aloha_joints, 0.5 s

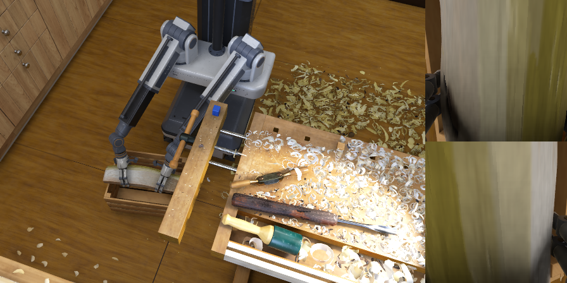R joints 19 59 185 32 -46 -54, 631 -274 213, 38 27 -88, 88 20 44, 85, tips 0 -45 145, 12 58 146, -12 55 147. L joints -25 58 167 -2 -30 26, 606 -87 217, 43 -18 -88, -90 -3 -43, 88, tips 0 49 145, 12 -57 147, -12 -54 147. Torso joints 234. Camera 1267 358 2008, -48 -13 -87, -31 95 3
[-0.442, 1.013, 0.167, -0.039, -0.527, 0.458, 0.70, 0.000, 0.049, 0.145, 0.012, -0.057, 0.147, -0.012, -0.054, 0.147, 0.335, 1.026, 0.185, 0.554, -0.810, -0.946, 0.67, 0.000, -0.045, 0.145, 0.012, 0.058, 0.146, -0.012, 0.055, 0.147, 0.234]

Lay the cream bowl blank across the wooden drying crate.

[-0.442, 1.014, 0.166, -0.040, -0.528, 0.459, 1.00, 0.000, 0.074, 0.145, 0.012, -0.074, 0.147, -0.012, -0.075, 0.146, 0.335, 1.026, 0.184, 0.552, -0.812, -0.944, 1.00, 0.000, -0.075, 0.145, 0.012, 0.075, 0.146, -0.012, 0.074, 0.147, 0.234]
